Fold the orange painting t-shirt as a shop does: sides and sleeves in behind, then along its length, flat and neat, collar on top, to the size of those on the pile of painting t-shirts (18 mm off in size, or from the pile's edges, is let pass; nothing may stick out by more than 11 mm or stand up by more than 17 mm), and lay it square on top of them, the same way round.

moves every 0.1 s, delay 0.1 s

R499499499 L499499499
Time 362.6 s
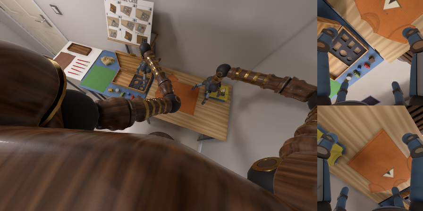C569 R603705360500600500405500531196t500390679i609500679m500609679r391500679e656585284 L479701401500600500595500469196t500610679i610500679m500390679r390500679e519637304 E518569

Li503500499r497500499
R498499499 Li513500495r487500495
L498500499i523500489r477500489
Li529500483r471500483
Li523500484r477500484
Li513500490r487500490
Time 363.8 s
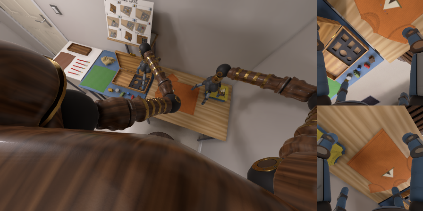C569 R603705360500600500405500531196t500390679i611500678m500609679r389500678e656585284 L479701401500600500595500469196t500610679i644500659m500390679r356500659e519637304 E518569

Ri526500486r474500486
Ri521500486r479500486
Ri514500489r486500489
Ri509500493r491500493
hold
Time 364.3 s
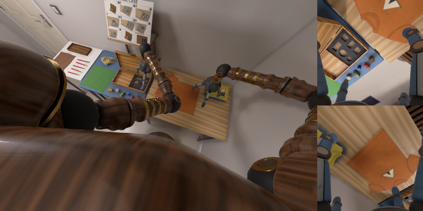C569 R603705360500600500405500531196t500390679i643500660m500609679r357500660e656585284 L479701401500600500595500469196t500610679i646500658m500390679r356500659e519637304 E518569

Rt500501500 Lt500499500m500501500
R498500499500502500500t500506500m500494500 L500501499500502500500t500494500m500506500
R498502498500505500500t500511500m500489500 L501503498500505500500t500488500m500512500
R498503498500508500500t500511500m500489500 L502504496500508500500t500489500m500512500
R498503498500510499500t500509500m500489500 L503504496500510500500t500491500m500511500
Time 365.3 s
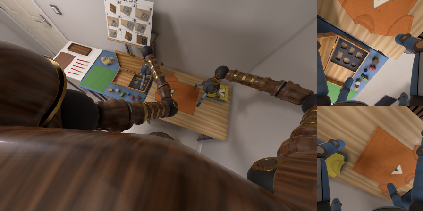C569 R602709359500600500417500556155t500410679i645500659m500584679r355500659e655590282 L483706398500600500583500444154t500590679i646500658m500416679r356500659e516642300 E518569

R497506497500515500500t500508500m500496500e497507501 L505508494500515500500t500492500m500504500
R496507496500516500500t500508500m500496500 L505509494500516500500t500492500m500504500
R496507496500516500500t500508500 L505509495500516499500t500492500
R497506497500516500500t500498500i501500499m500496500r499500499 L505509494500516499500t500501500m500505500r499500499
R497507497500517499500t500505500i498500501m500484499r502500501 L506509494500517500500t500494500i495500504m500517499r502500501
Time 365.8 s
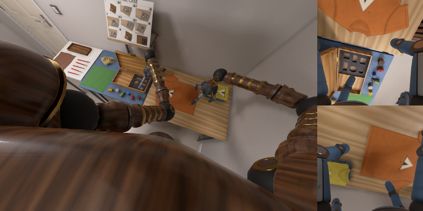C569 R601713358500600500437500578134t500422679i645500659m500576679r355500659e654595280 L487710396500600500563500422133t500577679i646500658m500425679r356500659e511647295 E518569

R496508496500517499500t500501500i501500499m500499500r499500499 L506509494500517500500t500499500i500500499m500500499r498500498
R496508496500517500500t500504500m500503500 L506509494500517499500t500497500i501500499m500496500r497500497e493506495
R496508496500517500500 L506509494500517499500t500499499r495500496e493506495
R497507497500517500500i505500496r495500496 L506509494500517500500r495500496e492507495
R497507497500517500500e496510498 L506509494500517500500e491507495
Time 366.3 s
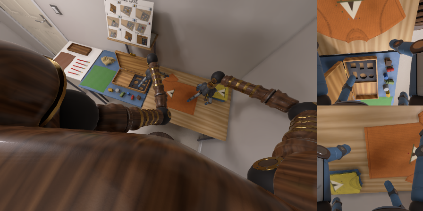C569 R600717356500600500467500594130t500424679i643500660m500574679r357500660e653602278 L490716393500600500533500406129t500575679i646500657m500426679r356500660e506652290 E518569

R497507497501517499500i502500498r498500498 L506509494500517499500r499500499e491506495
R497507497501516499500 L506509494500516499500r499500499
R496506496500515500500 L505508494500515500500r498500498
R497506497500515500500 L505508494500515500500
R497506497500514500500 L505508495500514499500
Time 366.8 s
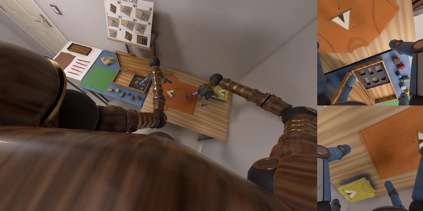C569 R599722355500600500498500600130t500425679i646500657m500574679r354500657e652609275 L495721390499600500502500400129t500574678i646500657m500426679r356500659e501657286 E518569

R497506497500513500500 L505507495500513499500
R497505497500512500500 L504506495500513500500
R497505497500512500500e496507499 L503506496500512500500
R498504498500511499500 L503506496500510499500
R497504498500509499500 L503505496500509499500
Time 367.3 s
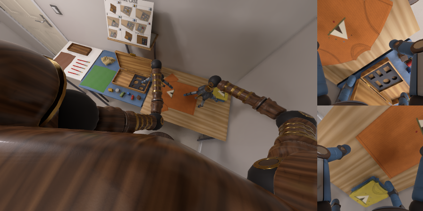C569 R598725354500600500523500597130t500425679i646500657m500574679r354500657e650614273 L498725388500600500478500403129t500574678i646500657m500426679r356500659e495660284 E518569

R497503498501508500500 L503504496500508500500
R498501498501506500500 L502503497500506500500
R499500499 L500501498
hold
hold
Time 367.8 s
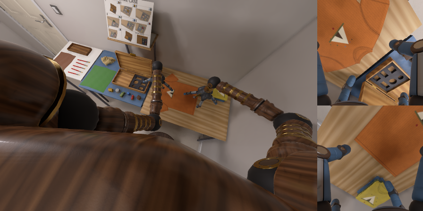C569 R598727353500600500533500594130t500425679i646500657m500574679r354500657e649617271 L499727387500600500467500406129t500574678i646500657m500426679r356500659e493661283 E518569

hold
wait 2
R498498498 L498499498
R497498498 L497499498
hold
hold
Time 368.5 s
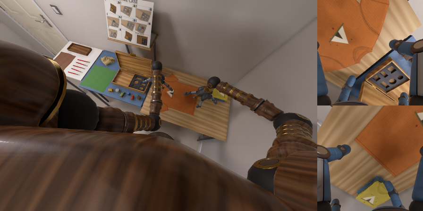C569 R598727353500600500533500595130t500425679i646500657m500574679r354500657e649617271 L499727387500600500467500405129t500574678i646500657m500426679r356500659e493661283 E518569

L499500499t500499501m500501500r498500498
R499503499t500505500m500494500 L499503499t500493501m500506500
R499507499t500511500m500489500 L500507498t500488500m500512500
R498509499t500511500m500488500 L499509498t500488500m500512500e503499501
R498510499t500512500m500488500 L499510499t500488500m500512500
R498511498t500512500m500488500 L500512499t500488500m500512500
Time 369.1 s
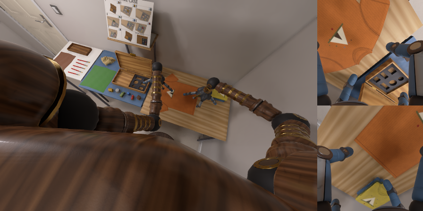C569 R597729353500600500533500595112t500434679i646500657m500565679r354500657e648618271 L499729387500600500467500405108t500563679i646500657m500436679r357500660e493661282 E518569

R499512498t500513500m500488500 L500513498t500488500m500512500
R498513499t500513500m500487500e494505505 L500514498t500487500m500512500
R497515499t500514500m500487500e493505506 L500515497t500488500m500512500
R498516498t500514500m500487500 L500516498t500487500m500512500
R498516498t500508499 L500516498t500494500m500512500
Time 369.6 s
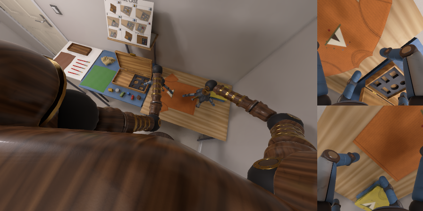C569 R597737353500600500533500594074t500454680i646500657m500547679r354500657e645621272 L500737386500600500467500405071t500544679i646500657m500453679r357500660e491662282 E518569

R498516499t500507497i498500502m500490497r502500502 L500517497t500495500m500506500
R498517499t500503500i499500500m500497500r501500500 L500518497t500499500
R498518498t500503499i499500501m500495498r501500501 L500518498t500494498i498500502m500506497r499500499
R498518498t500510496i496500503m500485494r504500503 L500518498t500499500i500500501m500503500r497500498
R497518498t500501500i501500499m500498500r499500499e490507505 L501518497t500496499i499500501m500505498r498500498e503498504
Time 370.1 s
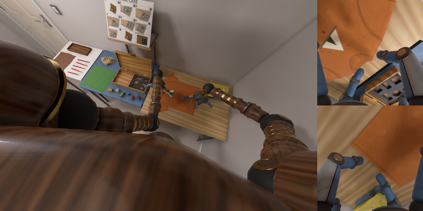C569 R597747352500600500533500595051t500465678i645500659m500536678r355500658e641627272 L500747386500600500467500405052t500535679i646500658m500464679r357500660e490663283 E518569

R498518498t500506498i497500503m500492497r503500503 L501518497t500494498i495500505m500509497r502500502e503498504
R499518499t500495503i503500497m500507504r497500497 L501518497t500501501i500500499m500499501r498500498e502499505
R498518498m500506503 L500518498t500504501i503500497e501499506
R497517498 L500517498e501498506
R498516499i505500496r495500496 L500517498r499500499e501498506
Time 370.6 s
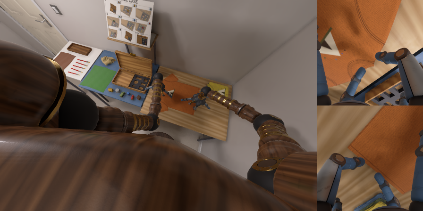C569 R596758352500600500533500594045t500467678i643500661m500532678r357500661e636631273 L501758385500600500467500405046t500533679i644500659m500468678r355500658e490662284 E518569

R498515499i505500496r495500496 L500516498e501498506
R498515498 L500515498e502498507
R499514498 L500513498e502497507
R498513499 L500513498
R497511499 L500512497
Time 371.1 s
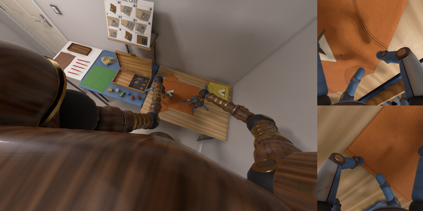C569 R596767351500600500533500594050t500466679i646500658m500534679r354500658e631635274 L502767384500600500467500405050t500535679i646500657m500466679r354500657e490662286 E518569

R498510499 L500511498
R499509499 L500509498
R499507499 L499507498
R499504499 L499504499
L499501499
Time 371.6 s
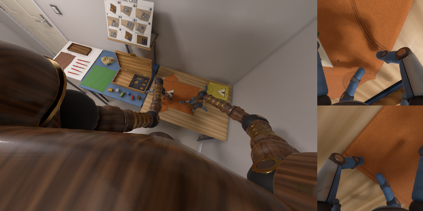C569 R596773351500600500533500595050t500466679i646500658m500534679r354500658e627638275 L503773383500600500467500405050t500535679i646500657m500466679r354500657e489662288 E518569

hold
hold
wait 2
R499500499 L499500499
R499501499 L499502499
R499502499 L499502499
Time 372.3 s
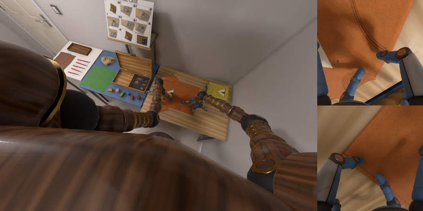C569 R596774351500600500533500595050t500466679i646500658m500534679r354500658e627638275 L503774384500600500467500405050t500535679i646500657m500466679r354500657e489662288 E518569

R499502499 L499501499
R499501499 L498501499
R499501500 L498502499
R499502500 L499502499
R498502499 L499502499
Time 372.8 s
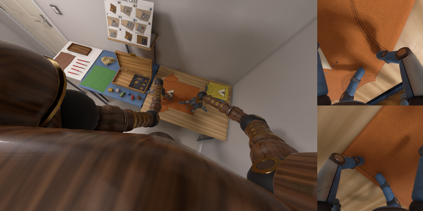C569 R596775351500600500533500595050t500466679i646500658m500534679r354500658e626639275 L503775383500600500467500405050t500535679i646500657m500466679r354500657e489661289 E518569

R499501499 L499502499
R499501499 L499502499
R499502499 L499501499
R499502499 L499501499
Lm500499500
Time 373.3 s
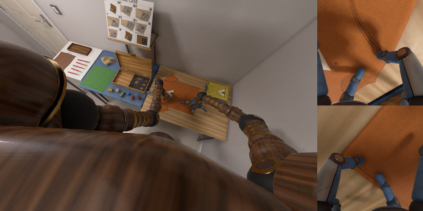C569 R596777351500600500533500594049t500466679i646500658m500534679r354500658e625640276 L503776384500600500467500405049t500535679i646500657m500466679r354500657e489661290 E518569

hold
Rt500499500 L499501499
Rm500501500
hold
Rt500504500m500496500 Lt500496500m500504500
hold
R499502499 L498502499t500496500
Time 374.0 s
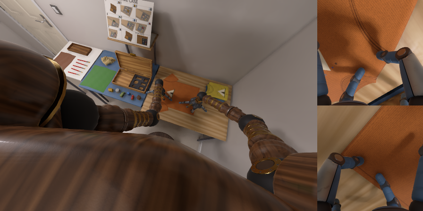C569 R596777352500600500533500594048t500466678i646500658m500534678r354500658e625640276 L503777384500600500467500405048t500534679i646500657m500466678r354500657e490661290 E518569

Rt500504500m500496500 Lt500496500m500504500
R498501498m500496501 Lt500496501m500504501
Rt500503501 Lt500496501
Rt500503501m500496501 Lt500496500m500504500
R499502499t500504500m500495500 Lt500495500m500505500
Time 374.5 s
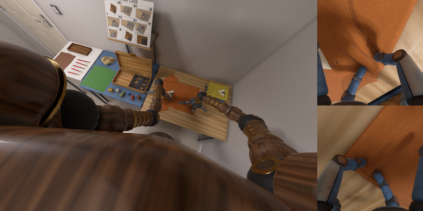C569 R596777352500600500533499594036t500472678i646500658m500527679r354500658e625640276 L503777384500600500467500405035t500527679i646500657m500473679r354500657e490661291 E518569

Rt500505500m500495500 Lt500495500m500505500
Rt500504500m500495500 Lt500496500m500504500
R498501498t500504500m500496500 Lt500496500m500504500
Rt500504500m500496500 Lt500496501m500504501
Rm500496500 Lm500504501
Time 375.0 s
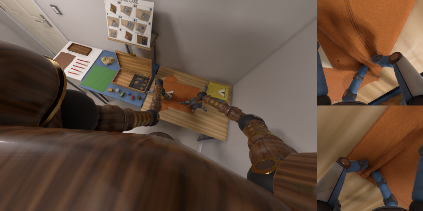C569 R596777352500600500533500594021t500479678i646500658m500520678r354500658e625640276 L503777384500600500467500405020t500519678i646500657m500479678r354500657e490661291 E518569

Rt500504501m500496501 L499502498t500496500m500504500
R499502499m500496501 Lt500495500m500505500
Rt500504500m500496500 Lt500495500m500505500
R498502498t500505500m500495500 Lt500496500m500504500
Rm499495500 Lt500496500m500505500
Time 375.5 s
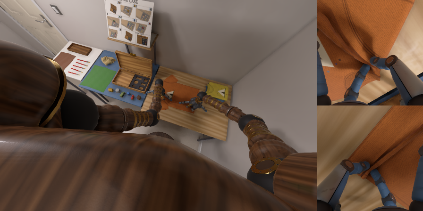C569 R596777352500600500533499594009t500485679i646500658m501514679r354500658e625640276 L503777384500600500467500405006t500512679i646500657m500486679r354500657e490661291 E518569

Rt500504500m499500500 Lt500495500m500505500
R499502498t500505500m500501500 L498502498t500493496i498500502m500510494r502500502
Rt500505500 Lt500484490i493500506m500522486r507500506
R499501498t500502499m500496498 Lt500477484i493500506m500533476r508500506
Rt500509494i497500502m500483491r503500502 Li492500506m500532478r508500506
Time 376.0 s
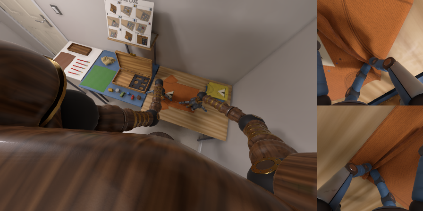C569 R596776352500600500533499594001t500492679i646500658m500513679r354500658e625640276 L503776384500600500467500405001t500509679i644500659m500488679r356500659e490661290 E518569

Rt500516488i493500506m500472482r507500506 Li492500506r508500506
R499501499t500520486i492500506m500468478r508500506 Li492500506r508500505
Ri492500506r508500506 Li492500505r508500505
Ri492500506r508500506 Li492500505r508500505
Ri492500505r508500505 Li492500505r508500505
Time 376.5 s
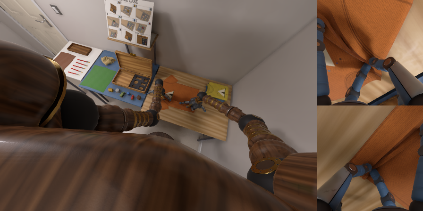C569 R596777352500600500533500594000t500492678i637500664m500511679r363500664e625640276 L503776384500600500467500405000t500509679i632500668m500489679r370500669e489661290 E518569

R499502498i492500505r508500505 Li492500505r508500505
Ri492500505r508500505 Li491500505r509500504
R499501498i492500505r508500505 Lr508500504
Ri491500505r509500505
Ri491500504r509500504 L498503499i496500502
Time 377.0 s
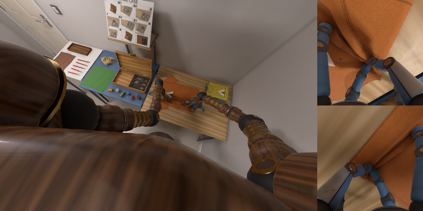C569 R596777352500600501533499594000t500492678i626500672m500511679r374500672e625640276 L503777384500600500467500405000t500509679i621500675m500489679r382500676e490661290 E518569

Ri493500503r507500503
Ri495500502 L498502498
R499502499r502500501
hold
hold
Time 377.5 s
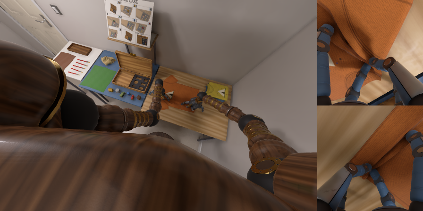C569 R596777352500600501533499594000t500492678i616500676m500511678r384500677e625640276 L503777384500600500467500405000t500509679i618500676m500489679r384500677e490661290 E518569

R499501498
hold
hold
L498503498
hold
hold
R499502499 L498502499
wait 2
Li504500497
hold
Li505500497
Li507500496
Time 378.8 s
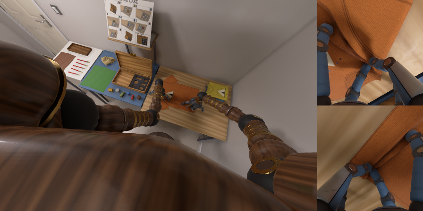C569 R596777352500600501533499594000t500492678i616500676m500511679r384500677e625640276 L503777384500600500467500405000t500509679i620500675m500489679r384500677e490661291 E518569

Li507500495
Li506500496
Li507500495
Li508500494
Li507500495
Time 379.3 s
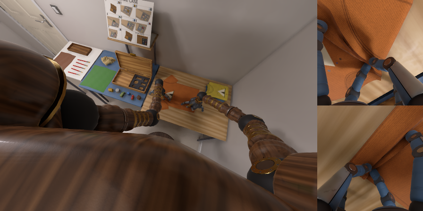C569 R596777352500600501533499594000t500492678i616500676m500511679r384500677e625640276 L503777384500600500467500405000t500509679i629500669m500489679r384500677e490661291 E518569

Li507500494
Li506500495
hold
hold
R499499498 L498500498
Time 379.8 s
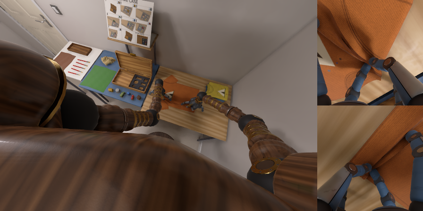C569 R596777352500600501533500594000t500492678i616500676m500511679r384500677e625640276 L503777384500600500467500405000t500509679i639500661m500489679r384500677e490661291 E518569

R499496498499500500500 L498497498
R500492500 L499493499
R500488501 L499489501
R500485501 L500486502
R500483503 L500483503
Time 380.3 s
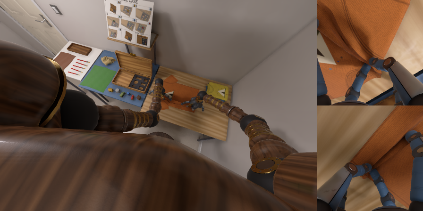C569 R596774351500600500533500594000t500492678i616500676m500511679r384500677e626639275 L503774384500600500467500405000t500509679i639500661m500489679r384500677e489662288 E518569

R501482505 L501482503
R501483504 L501483504
R500483504e506491506 L501483505
R501483505 L500484505
R500489503 L499490502
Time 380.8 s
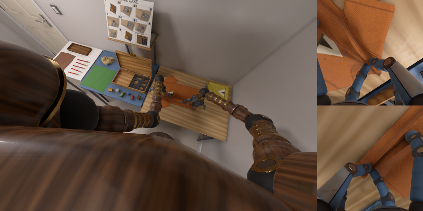C569 R597765354500600500533500594000t500492678i616500677m500511679r384500677e631635275 L504765387500600500467500405000t500509679i639500661m500489679r384500677e490661288 E518569

hold
L499499499
hold
hold
hold
